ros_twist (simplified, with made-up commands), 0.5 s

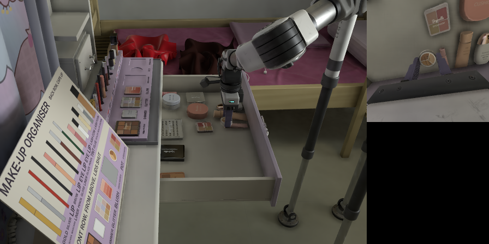R 517 -97 70, 0 1 -100, -18 -98 -1, 42. Base. Camera 884 899 804, -17 -80 -58, -98 20 2

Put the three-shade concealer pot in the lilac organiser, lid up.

twist: {linear: {x: 0.056, y: -0.193, z: 0.196}, angular: {x: -0.01, y: 0.01, z: 0.02}}
gripper: {position: 0.036}
cmd_vel: {linear: {x: 0.000, y: 0.000}, angular: {z: 0.000}}
